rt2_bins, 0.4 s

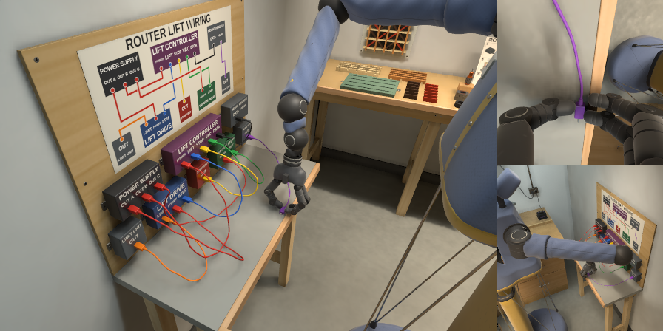R 550 -103 6, 2 20 -98, -100 6 -1, 15, tips 0 -19 159, 15 21 159, -15 17 160. Base. Camera 332 683 768, 33 -74 -58, -91 -41 0

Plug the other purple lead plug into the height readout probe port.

0 128 128 128 128 128 128 255 128 145 117 128 113 120 128 114 120 128 128 128
